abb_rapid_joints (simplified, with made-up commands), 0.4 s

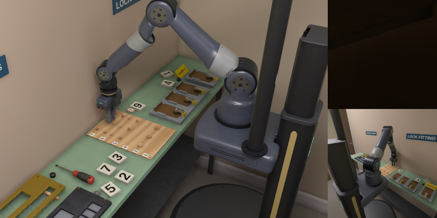R joints -15 58 78 0 44 16, 545 131 20, -1 0 -100, -3 -100 0, 19. Torso joints 473. Base. Camera -260 1253 1008, 37 -74 -57, -89 -46 2
MoveAbsJ [-14.9,58.0,78.2,0.5,44.3,16.1], v10, fine, tool0;
g_MoveTo 19.0;
Set_torso [473.0];
Set_base [0.0,0.0,0.0];

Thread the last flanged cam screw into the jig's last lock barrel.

MoveAbsJ [-15.0,58.3,78.0,0.4,44.1,16.2], v10, fine, tool0;
